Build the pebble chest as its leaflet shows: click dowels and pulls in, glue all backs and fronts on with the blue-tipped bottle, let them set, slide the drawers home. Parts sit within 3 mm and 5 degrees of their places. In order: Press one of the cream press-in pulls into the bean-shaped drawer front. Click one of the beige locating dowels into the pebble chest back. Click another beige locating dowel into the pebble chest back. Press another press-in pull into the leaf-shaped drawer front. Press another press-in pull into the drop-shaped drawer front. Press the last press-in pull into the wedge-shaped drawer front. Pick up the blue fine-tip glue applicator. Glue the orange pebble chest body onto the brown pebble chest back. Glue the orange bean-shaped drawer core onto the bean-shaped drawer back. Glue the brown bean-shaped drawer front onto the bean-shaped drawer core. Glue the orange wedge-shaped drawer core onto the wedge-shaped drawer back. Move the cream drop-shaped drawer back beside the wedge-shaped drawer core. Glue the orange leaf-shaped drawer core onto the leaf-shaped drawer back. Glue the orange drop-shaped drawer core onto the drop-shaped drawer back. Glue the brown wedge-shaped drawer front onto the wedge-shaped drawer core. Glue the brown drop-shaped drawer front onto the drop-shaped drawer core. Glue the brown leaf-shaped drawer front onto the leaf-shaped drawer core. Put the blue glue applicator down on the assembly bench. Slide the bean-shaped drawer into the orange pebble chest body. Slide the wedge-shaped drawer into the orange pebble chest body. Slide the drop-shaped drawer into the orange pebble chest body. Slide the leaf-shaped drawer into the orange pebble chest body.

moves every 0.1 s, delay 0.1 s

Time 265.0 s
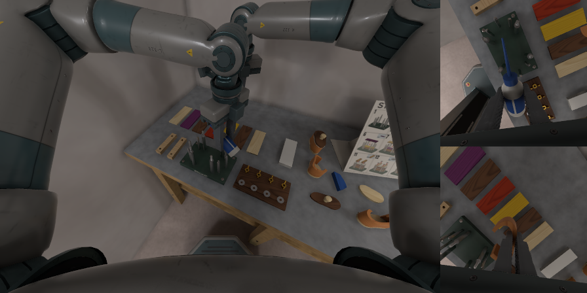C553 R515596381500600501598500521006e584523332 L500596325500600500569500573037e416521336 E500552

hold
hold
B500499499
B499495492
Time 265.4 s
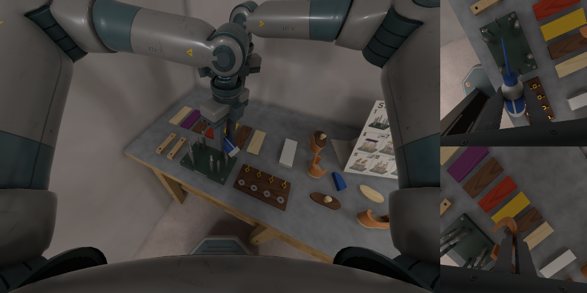C553 R514596381500600500597500523006e584523332 L500596325500600500569500573037e416521336 E500552

B497487479
B493477463
B490468449
B488461437
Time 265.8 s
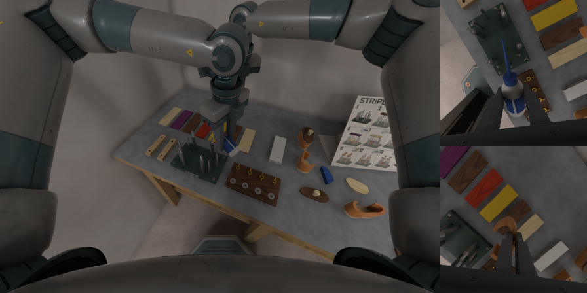C553 R515596381501600500597499523006e583523334 L501596325501600499569500573037e414521334 E500552

B487457430
B486454426
B486455426
B487457429
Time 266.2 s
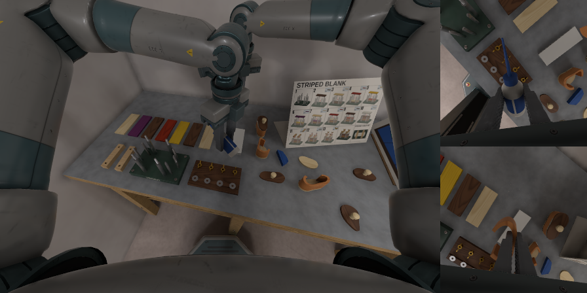C553 R514596381500600500597500523006e578523335 L499596325500600500569500573037e410521334 E500552

B488462436
B490468447
B493476461
B496486476
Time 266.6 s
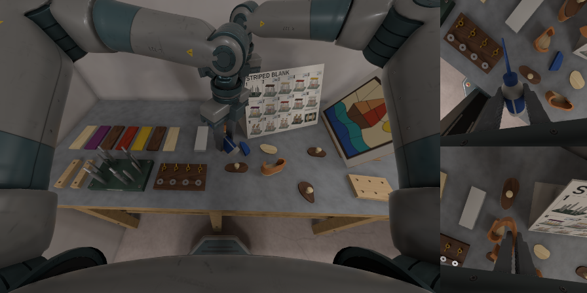C552 R513596381499600500597500523006e582523333 L499596325499600500569501573037e414521336 E500552

B499493491
B501490499
B502477501
B503463500
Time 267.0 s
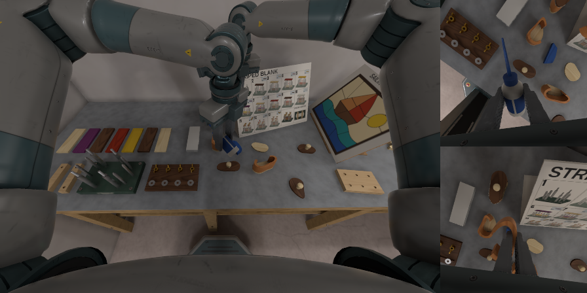C553 R514596381501600500597499523006e584523333 L500596325501600500569500573037e416521336 E500552

B504450500
B504441500
B504436500
B504435500
